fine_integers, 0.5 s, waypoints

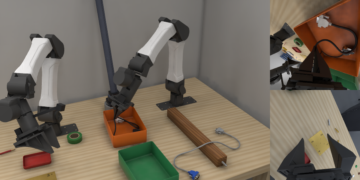R 314 -327 111, 52 23 -82, 83 -36 42, 75. L 151 -46 67, 1 -56 -83, 68 61 -40, 3. Camera 1200 -385 759, -82 34 -46, 39 92 -2
31444,-32737,11091,23277,17047,8782,7500,15050,-4629,6679,10226,26071,-7955,323

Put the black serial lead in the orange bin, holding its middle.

31443,-32727,11087,23276,17051,8782,7500,15694,-4885,5375,12350,25565,-6907,0
